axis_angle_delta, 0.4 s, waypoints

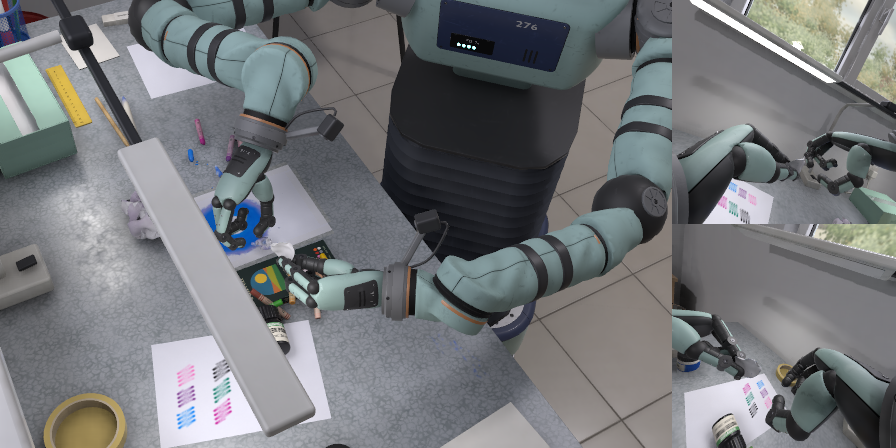R 641 -223 173, 31 26 -92, 87 -47 16, 7, tips 15 26 90, 15 54 92, 6 37 62. L 660 -168 183, -43 -87 -24, -87 48 -16, 0, tips 13 -36 105, 14 -45 106, 5 -38 53. Camera 1223 18 963, -62 -15 -77, -28 96 4

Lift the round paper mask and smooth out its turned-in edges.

right position: -0.1 -0.2 0.0; rotation: 0.18 0.95 -0.25 0.1; gripper: 0.7; thumb: 0.0 -0.1 0.0; index: 0.0 0.0 0.0; middle: 0.0 0.0 0.0
left position: -2.4 -0.1 5.4; rotation: 0.92 -0.14 -0.36 0.2; gripper: 0.1; thumb: 0.5 -3.5 -2.0; index: 0.8 3.5 -2.2; middle: 0.0 0.0 0.0
